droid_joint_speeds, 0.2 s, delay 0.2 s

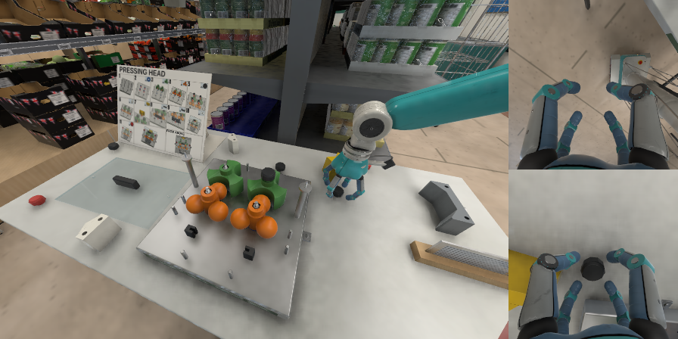R joints 28 64 -64 96 62 -61 -61, 350 -402 844, -1 1 -100, -19 98 1, 54, tips 0 -34 123, 34 0 123, 0 34 123, -34 0 124. L joints 21 96 -49 132 -106 63 0, 271 421 1014, 1 0 -100, 67 -74 1, 54, tips 0 34 123, 33 0 123, 0 -34 123, -33 0 123. Torso joints 621. Base. Head -25 42. Camera 152 -35 1223, 67 -31 -67, -42 -91 0

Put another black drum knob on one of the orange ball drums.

[0.00, 0.00, 0.00, -0.02, 0.00, 0.01, -0.01, 0.57, 0.000, 0.000, 0.000, 0.000, 0.000, 0.000, 0.000, 0.000, 0.000, 0.000, 0.000, 0.000, 0.00, 0.00, 0.00, 0.00, 0.00, 0.00, 0.00, 0.57, 0.000, 0.000, 0.000, 0.000, 0.000, 0.000, 0.000, 0.000, 0.000, 0.000, 0.000, 0.000, 0.000, 0.000, 0.000, 0.00, 0.00, 0.00]
